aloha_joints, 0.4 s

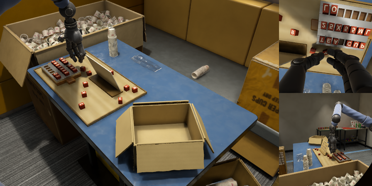R joints -21 123 8 111 -63 20 70, 621 -615 845, 3 -3 -100, 57 82 -1, 7, tips 0 -15 177, 15 14 178, -15 15 178. Torso joints 484. Base. Camera -432 -1117 1492, 77 13 -62, 16 -99 0
[-0.373, 2.152, 0.137, 1.942, -1.094, 0.346, 1.225, 0.04, 0.000, -0.015, 0.177, 0.015, 0.014, 0.178, -0.015, 0.015, 0.178, 0.484, 0.000, 0.000, 0.000]

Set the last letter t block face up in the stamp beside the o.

[-0.363, 2.170, 0.108, 1.947, -1.072, 0.344, 0.999, 0.15, 0.000, -0.023, 0.177, 0.015, 0.022, 0.178, -0.015, 0.022, 0.178, 0.484, 0.000, 0.000, 0.000]
